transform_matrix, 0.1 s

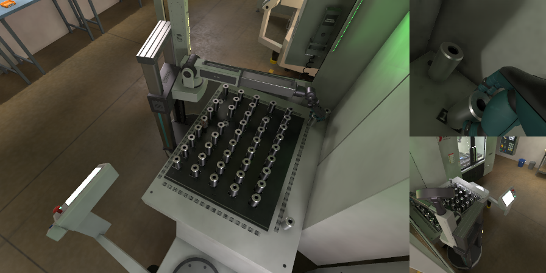R 969 -93 60, 1 -1 -100, 96 -28 1, 41, tips 15 17 122, 24 73 123, 6 72 123, -9 29 70, -17 30 59. Base. Camera 408 -1179 1216, -12 55 -83, 98 22 0
matrix: 0.284 0.959 0.010 0.969 0.959 -0.284 -0.006 -0.093 -0.003 0.011 -1.000 0.060; gripper: 0.041; thumb: 0.015 0.017 0.122; index: 0.024 0.073 0.123; middle: 0.006 0.072 0.123; ring: -0.009 0.029 0.070; little: -0.017 0.030 0.059
base: 0.000 0.000 0.000

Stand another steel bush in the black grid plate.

matrix: 0.283 0.959 0.013 0.970 0.959 -0.283 -0.006 -0.093 -0.002 0.015 -1.000 0.086; gripper: 0.026; thumb: 0.018 0.051 0.111; index: 0.022 0.055 0.119; middle: 0.006 0.055 0.117; ring: -0.009 0.029 0.066; little: -0.017 0.031 0.057
